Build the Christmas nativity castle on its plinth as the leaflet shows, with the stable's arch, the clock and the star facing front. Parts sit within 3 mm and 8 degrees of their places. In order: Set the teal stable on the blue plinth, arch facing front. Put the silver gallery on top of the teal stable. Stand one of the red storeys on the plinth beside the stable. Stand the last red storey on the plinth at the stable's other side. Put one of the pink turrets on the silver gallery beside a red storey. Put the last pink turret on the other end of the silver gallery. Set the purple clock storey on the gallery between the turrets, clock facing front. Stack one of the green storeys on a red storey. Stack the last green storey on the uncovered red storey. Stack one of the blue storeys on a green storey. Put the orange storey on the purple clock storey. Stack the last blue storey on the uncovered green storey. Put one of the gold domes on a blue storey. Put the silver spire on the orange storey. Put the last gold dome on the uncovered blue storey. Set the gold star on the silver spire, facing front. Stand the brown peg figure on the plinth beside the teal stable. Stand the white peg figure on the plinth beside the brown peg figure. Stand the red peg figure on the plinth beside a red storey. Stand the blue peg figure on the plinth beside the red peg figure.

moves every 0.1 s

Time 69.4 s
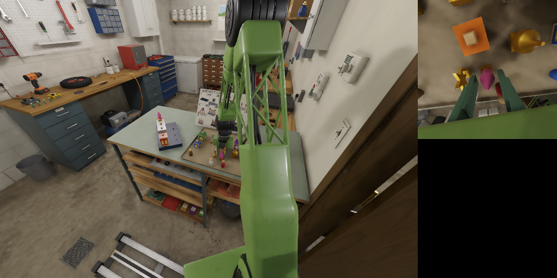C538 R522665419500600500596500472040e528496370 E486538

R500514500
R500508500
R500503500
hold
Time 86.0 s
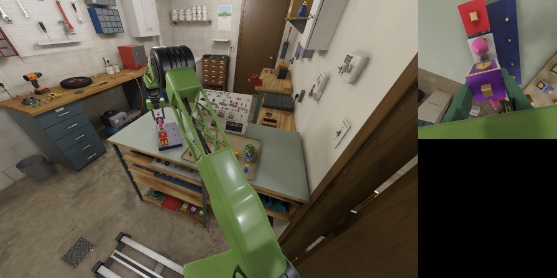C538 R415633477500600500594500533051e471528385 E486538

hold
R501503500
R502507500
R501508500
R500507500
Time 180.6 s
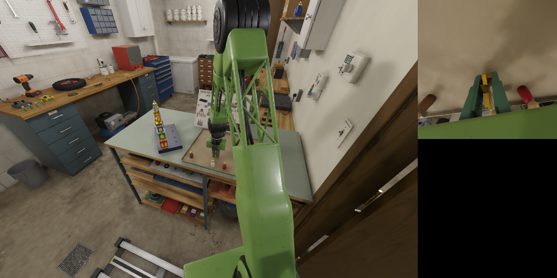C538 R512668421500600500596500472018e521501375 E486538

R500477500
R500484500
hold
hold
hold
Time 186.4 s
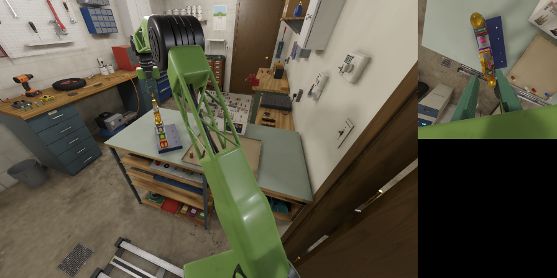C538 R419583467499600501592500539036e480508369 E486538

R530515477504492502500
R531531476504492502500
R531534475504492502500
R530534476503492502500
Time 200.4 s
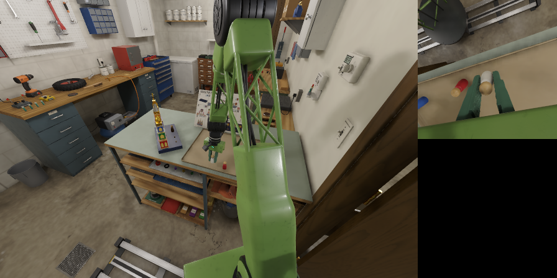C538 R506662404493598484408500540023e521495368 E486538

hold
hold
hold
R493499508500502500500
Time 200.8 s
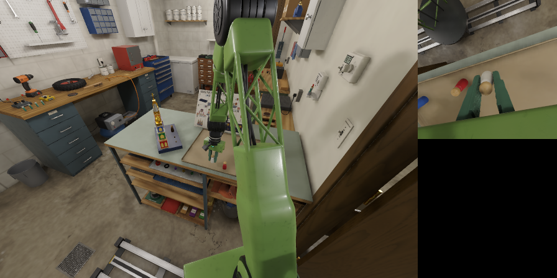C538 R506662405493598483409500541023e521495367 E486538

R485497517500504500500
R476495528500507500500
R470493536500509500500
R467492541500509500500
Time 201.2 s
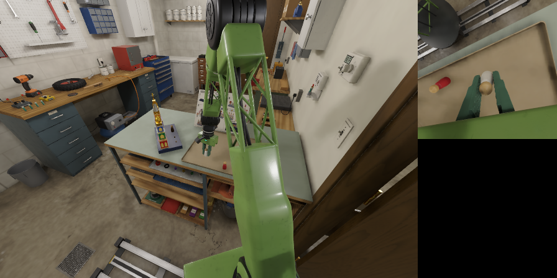C538 R495660418492598484414501550023e516498370 E486538

R466492542501509501500
R465492541501510501500
R465493541500510500500
R465492542500510500500
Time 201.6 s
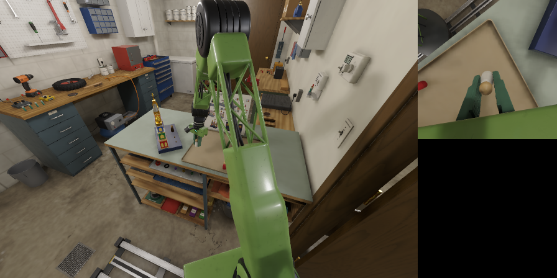C538 R480656436489598485422501562023e509503375 E486538

R466492542501510500500
R466492541501510501500
R465493541501509501500
R466493542500509500500
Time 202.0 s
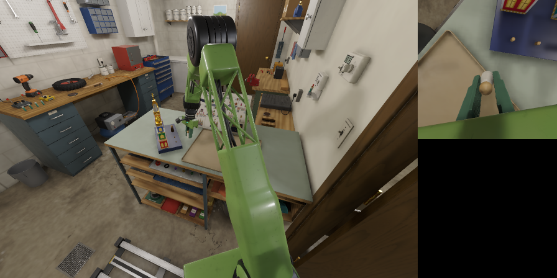C538 R465653454487598487431500573023e502510381 E486538

R465492541500510500500
R465492541501510501500
R466493541501510501500
R466493542500510500500
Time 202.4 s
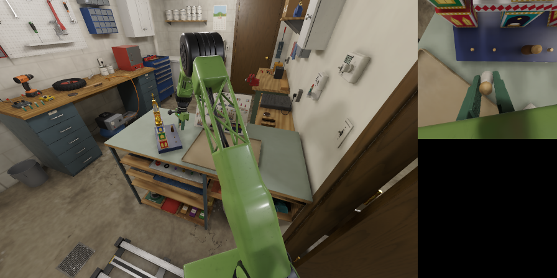C538 R450649472486598489443501582023e495520389 E486538

R465493542500509500500
R465492541501509501500
R467493541501510501500
R467499541501510500500
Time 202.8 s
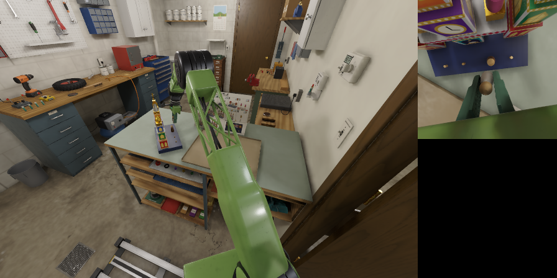C538 R435646489484598492456500590023e487532397 E486538

R469508539501509500500
R475522529500507500500
R484533519500504501500
R492533510501502501500
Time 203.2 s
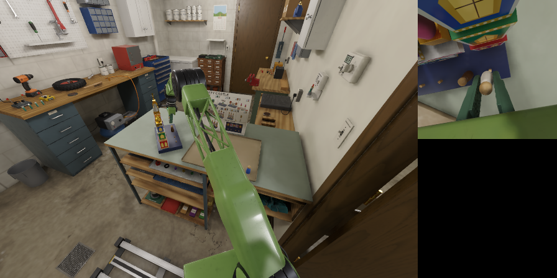C538 R425656500483598493463501593023e480549406 E486538

R498525504
R500512500
R501505500
hold
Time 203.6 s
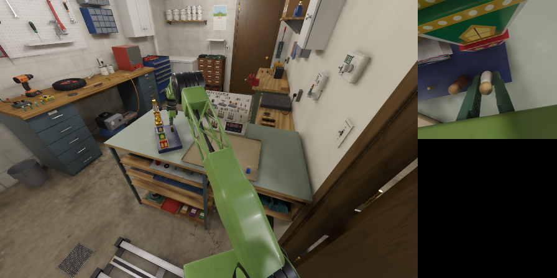C538 R425661501483598494464500593023e479552408 E486538

hold
hold
hold
R500504500
R500507501
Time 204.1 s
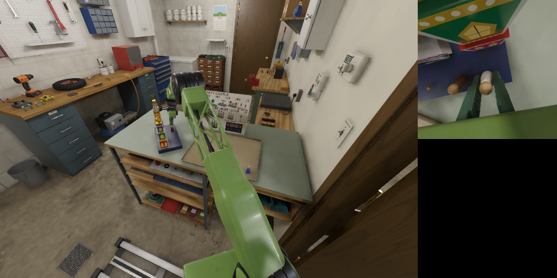C538 R425662501483598494464500593023e479553408 E486538

R500509501
R500507500
R500507500
R500507500
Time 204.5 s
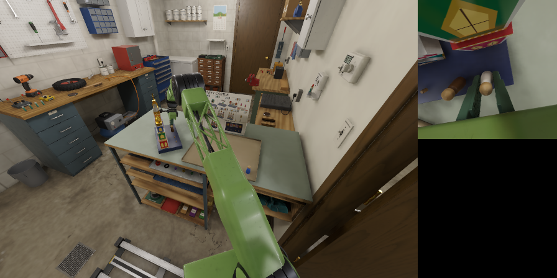C538 R425665501483598494464500593023e479554409 E486538

R500505500
hold
hold
R500501500500500500513
hold
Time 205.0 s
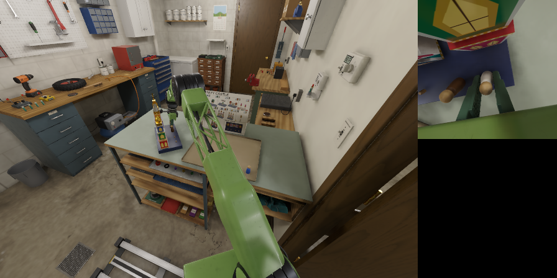C538 R425666501483598494464500593025e479555410 E486538

hold
hold
R500493500
R500483500
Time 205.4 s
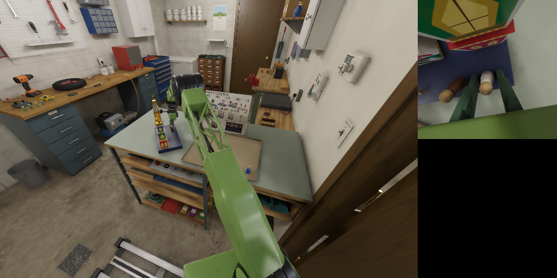C538 R425665501483598494464500593036e479555409 E486538

R502470498
R505459496
R513460487500499500500
R525472475500498500500
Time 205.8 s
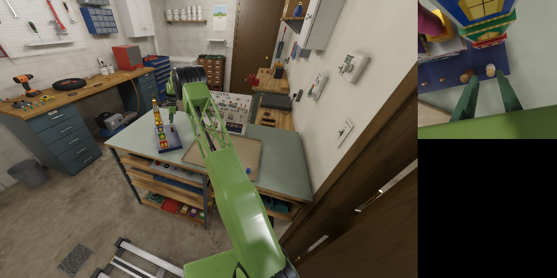C538 R428650499483598494463499593036e482545404 E486538

R534486465499498500500
R538495461499497500500
R538501461500497499500
R538502461500497499500
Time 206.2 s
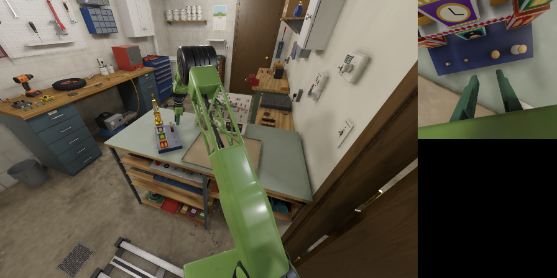C538 R444647483483598493460499592036e492527394 E486538

R538501461499497500500
R538501461499497500500
R539502461500497499500
R539502461500497499500
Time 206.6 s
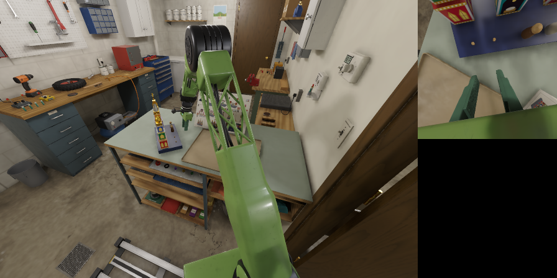C538 R460648466484598493456499590036e501514385 E486538

R538501461499497500500
R538502462499497500500
R538502461499497499500
R539501461499497499500
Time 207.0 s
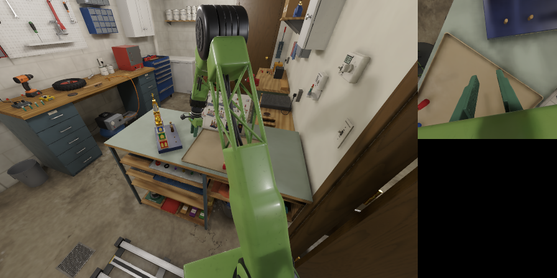C538 R477649449484598492452500588036e510504377 E486538

R539501462500497500500
R538502462500497500500
R538502461499497499500
R538502461499497499500
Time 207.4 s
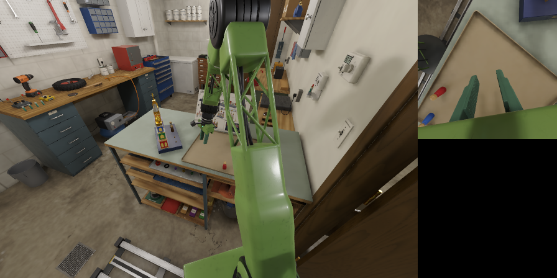C538 R494649432485598491448500586036e519496368 E486538

R539501461500497500500
R539501461500497500500
R538502462499497500500
R538502462499497499500
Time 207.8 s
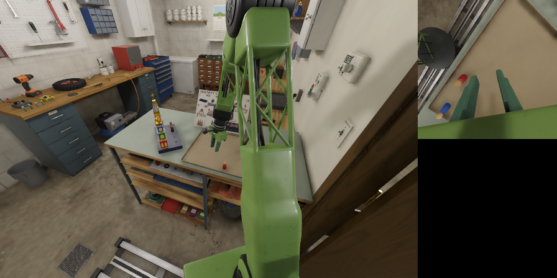C538 R511650416484598491444499583036e529490361 E486538

R536503463
R532506467500498500500
R523512477
R511517490499499499500
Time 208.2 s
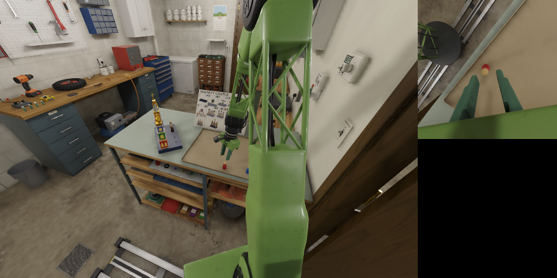C538 R523652403485598490442499582036e537487357 E486538

R502515498
R500508500
hold
hold
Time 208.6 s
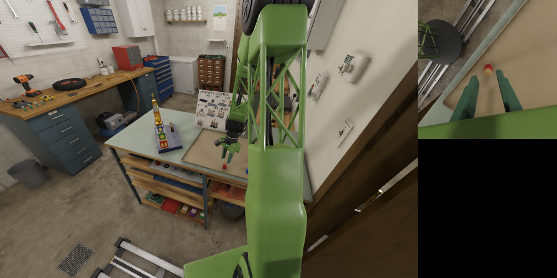C538 R525657401486598489442500581036e536489360 E486538

hold
hold
R500507500
R500515501
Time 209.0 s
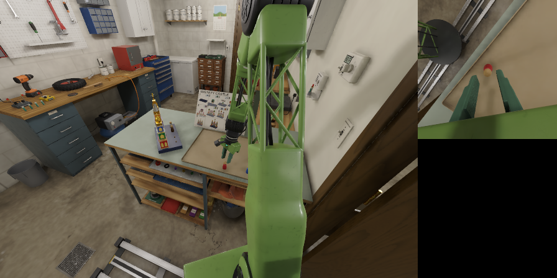C538 R525658401486598490442500581036e536490362 E486538

R500519501
R500519500
R500520500
R500521500
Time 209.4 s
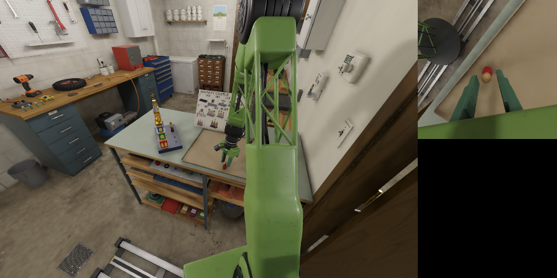C538 R525666402486598489442500581036e536495370 E486538

R500518500
R500514500
R500508500
hold
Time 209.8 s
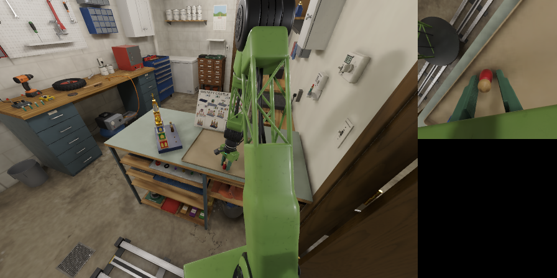C538 R525673401486598489442500581036e536499375 E486538

hold
R500500500500500500464
hold
hold
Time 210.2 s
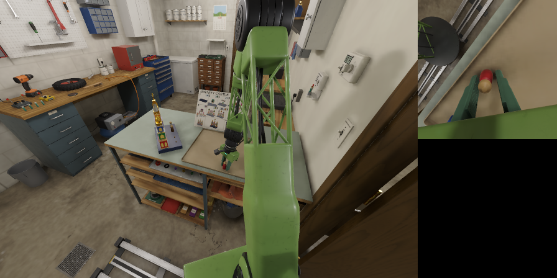C538 R525673401486598489442500581028e536499375 E486538

hold
hold
hold
R500498500
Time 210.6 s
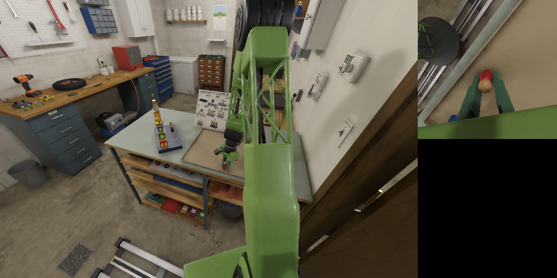C538 R525673401486598489442500581023e536499375 E486538

R500491500
R500484500
R500478500
R500477500
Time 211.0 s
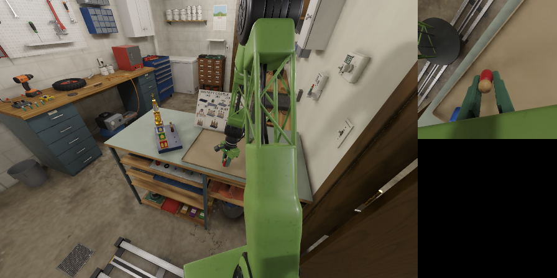C538 R525665402486598489442500581023e536495369 E486538

R500485500
R500494500
hold
hold
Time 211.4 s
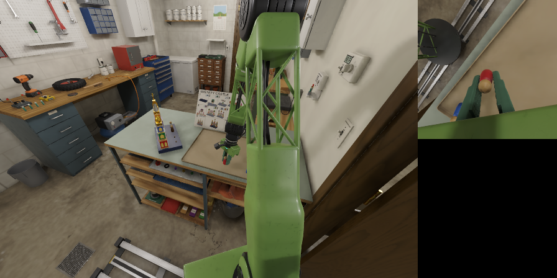C538 R525662401486598489442500581023e536493366 E486538

R491500506500501500500
R481499513500503500500
R469498520500506500500
R462496525500507501500
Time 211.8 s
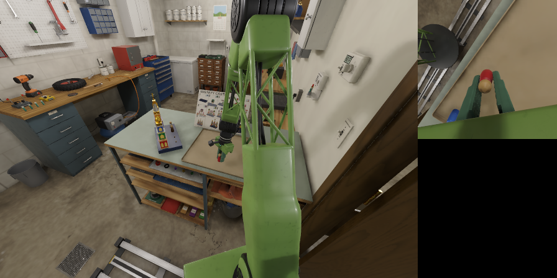C538 R515662408485598490447501585023e531494367 E486538

R457496529501508501500
R456496530501508500500
R455496530500508500500
R455496530500509501500
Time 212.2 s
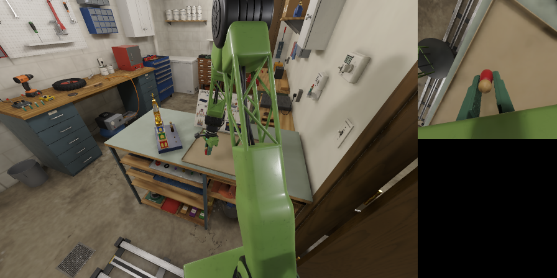C538 R496660421484598492458501591023e520497369 E486538

R456496530501509501500
R456495529501508500500
R455496529500508500500
R455496530500508501500
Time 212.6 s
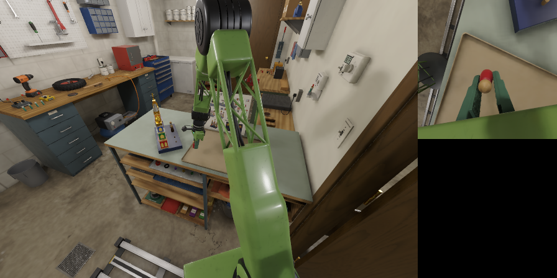C538 R476658433484598494469501595023e509501372 E486538

R456496530501508501500
R456496529501508500500
R456496530500509500500
R456496529500509501500
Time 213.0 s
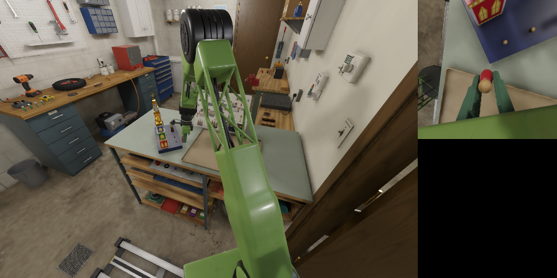C538 R457656446483598496482501598023e499507376 E486538

R458499528501508501500
R463504525501507500500
R477512516
R491516506500502501500
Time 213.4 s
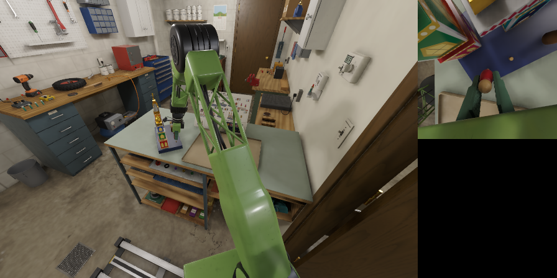C538 R444659455483598498490500599023e490514381 E486538

R499511501
R500504500
hold
hold
hold
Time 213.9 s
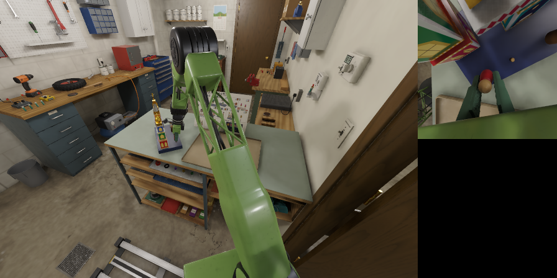C538 R444661455482598498490500600023e489516383 E486538

R500504500
R500507500
R500508500
R501507499
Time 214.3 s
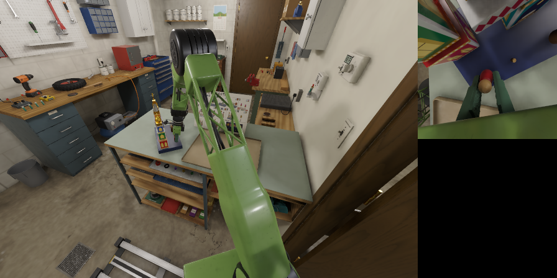C538 R444664455482598498490500600023e489517384 E486538

R501508499
R500508500
R500505500
hold
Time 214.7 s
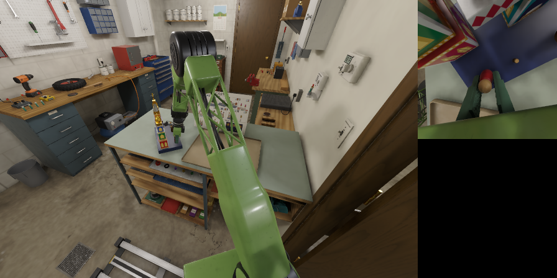C538 R444666455482598498490500600023e488519385 E486538

hold
R500500500500500500513
hold
hold
hold
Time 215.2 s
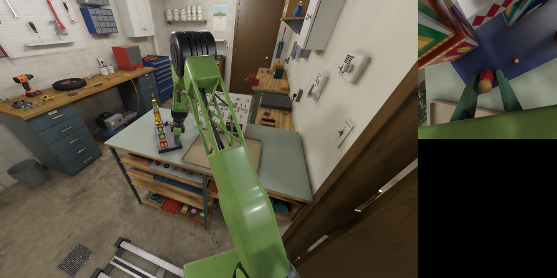C538 R444666455482598498490500600036e488519385 E486538

R500500500
hold
R500494500
R501484500
R505470498500501499500
